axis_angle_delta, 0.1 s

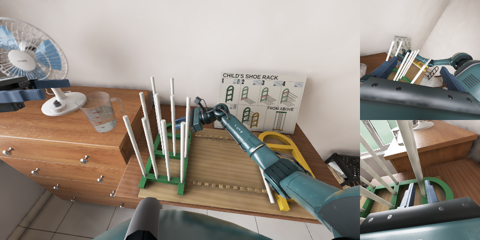R 593 -94 112, 29 85 -43, 95 -31 3, 26. L 463 225 409, 6 -100 -7, -95 -8 29, 110. Base. Camera 111 -15 581, 73 -14 -67, -19 -98 0

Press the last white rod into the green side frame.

right position: -1.2 -2.8 0.1; rotation: -0.71 -0.37 0.60 10.6
left position: 0.0 0.0 0.0
